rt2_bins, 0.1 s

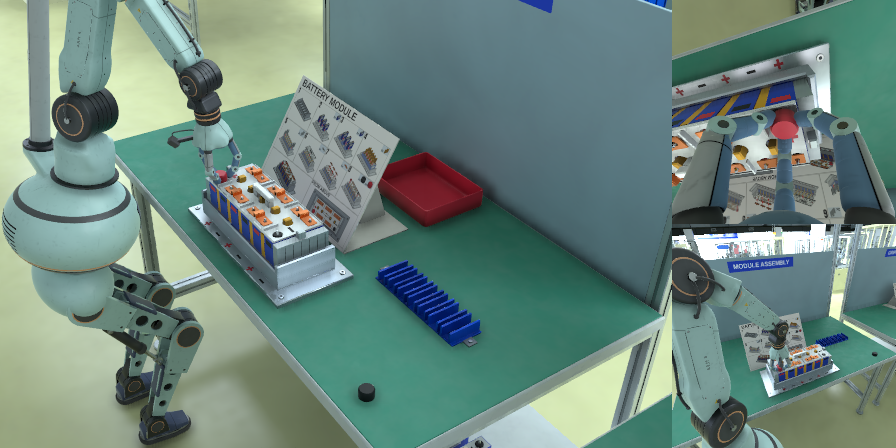R 183 -268 138, 9 -3 -100, 70 71 4, 24, tips 0 -19 145, 16 12 145, -18 12 146. Base. Camera -514 -1859 1153, 45 70 -56, 84 -54 0

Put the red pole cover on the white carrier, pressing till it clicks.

0 128 128 129 128 128 128 238 128 128 128 128 128 128 128 128 128 128 128 128
